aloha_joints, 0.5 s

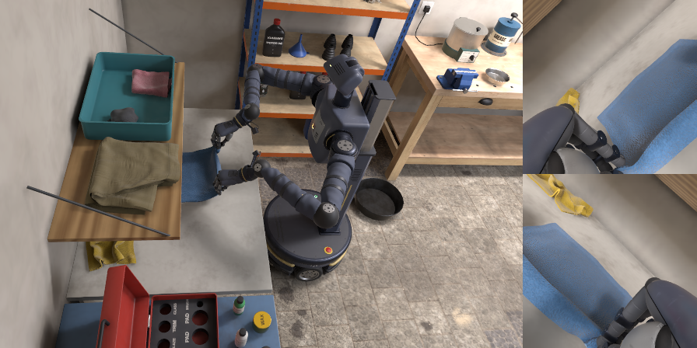R joints 86 26 -88 111 37 -72 73, 563 19 879, 25 9 -96, 91 31 26, 0, tips 13 40 125, 18 48 125, 4 52 125, -13 47 122, -28 49 109. L joints 85 70 -87 121 47 -54 56, 560 264 879, 25 -4 -97, -96 14 -26, 0, tips 14 -38 125, 22 -53 127, 4 -52 126, -12 -47 121, -27 -49 110. Torso joints 554. Base. Camera 673 1385 2204, -16 -66 -73, -99 9 13
[1.486, 1.222, -1.517, 2.109, 0.819, -0.946, 0.982, 0.00, 0.014, -0.038, 0.125, 0.022, -0.053, 0.127, 0.004, -0.052, 0.126, -0.012, -0.047, 0.121, -0.027, -0.049, 0.110, 1.495, 0.450, -1.532, 1.931, 0.647, -1.261, 1.282, 0.00, 0.013, 0.040, 0.125, 0.018, 0.048, 0.125, 0.004, 0.052, 0.125, -0.013, 0.047, 0.122, -0.028, 0.049, 0.109, 0.554, 0.000, 0.000, 0.000]

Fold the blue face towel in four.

[1.498, 1.221, -1.523, 2.109, 0.827, -0.948, 0.980, 0.00, 0.017, -0.064, 0.114, 0.020, -0.038, 0.120, 0.005, -0.044, 0.122, -0.012, -0.047, 0.121, -0.027, -0.049, 0.110, 1.500, 0.452, -1.531, 1.932, 0.654, -1.262, 1.280, 0.00, 0.017, 0.063, 0.115, 0.019, 0.036, 0.120, 0.005, 0.047, 0.123, -0.013, 0.047, 0.122, -0.028, 0.049, 0.109, 0.608, 0.000, 0.000, 0.000]
